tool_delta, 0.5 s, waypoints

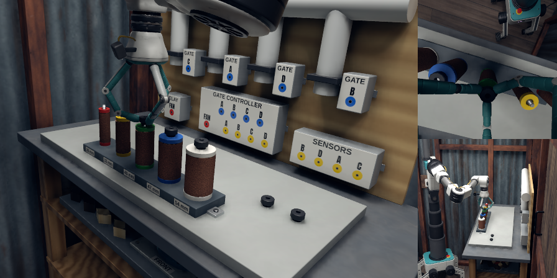R -118 223 668, 0 100 0, -56 0 83, 21, tips 0 -16 167, 15 9 166, -15 8 166. Base. Camera 1196, 2 32 95, 100 -7 0

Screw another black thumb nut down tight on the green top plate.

R500501501500501651485t500506497i494498497m506496497 B500501501
